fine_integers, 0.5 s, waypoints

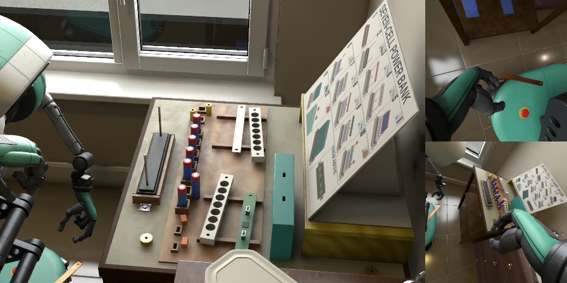R 390 -301 1021, 1 -1 -100, 60 80 -1, 18, tips 15 30 124, 24 63 125, 7 63 125, -10 40 66, -22 39 60. L 217 238 340, -57 -58 -58, -73 4 68, 40, tips 15 -19 125, 24 -74 125, 6 -74 125, -10 -40 66, -22 -40 59. Base. Camera 789 -1021 1714, -9 79 -61, 99 11 0
39041,-30084,102109,9959,29692,-148,1792,1463,3029,12399,2401,6327,12492,659,6316,12510,-980,3987,6592,-2160,3862,5990,21749,23812,33969,17071,-13800,-1173,3967,1519,-1938,12478,2356,-7421,12527,607,-7388,12523,-980,-4037,6627,-2167,-3952,5932,0,0,0

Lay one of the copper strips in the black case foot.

39051,-30079,102103,9959,29697,-148,1763,1471,3021,12398,2399,6332,12491,661,6312,12513,-983,3983,6586,-2144,3860,5998,26389,23474,30650,18853,-7495,-4116,3993,1531,-1929,12479,2355,-7440,12530,607,-7406,12529,-1025,-4022,6612,-2149,-3955,5920,19,0,0
